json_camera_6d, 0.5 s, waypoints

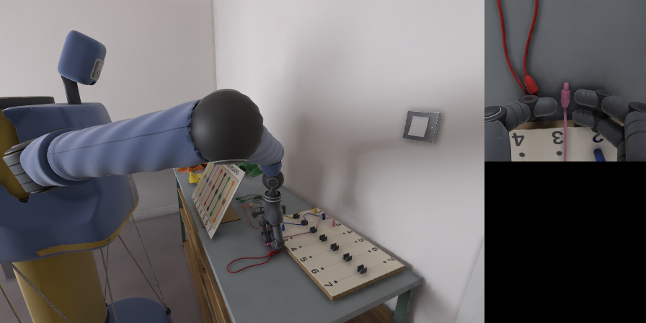R 114 315 874, 2 96 28, -25 -26 93, 22, tips 0 -23 158, 15 22 160, -15 21 160. Base. Camera 566, -1 -96 -29
{"arm": {"position": [0.114, 0.315, 0.874], "rotation": [-0.968, 0.091, -0.235, -0.250, -0.261, 0.932], "gripper": 0.022, "thumb": [0.000, -0.023, 0.158], "index": [0.015, 0.022, 0.160], "middle": [-0.015, 0.021, 0.160]}, "base": [0.000, 0.000, 0.000]}

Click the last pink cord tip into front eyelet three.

{"arm": {"position": [0.115, 0.321, 0.875], "rotation": [-0.967, 0.088, -0.240, -0.255, -0.281, 0.925], "gripper": 0.007, "thumb": [0.000, -0.016, 0.159], "index": [0.015, 0.012, 0.160], "middle": [-0.015, 0.012, 0.160]}, "base": [0.000, 0.001, 0.000]}
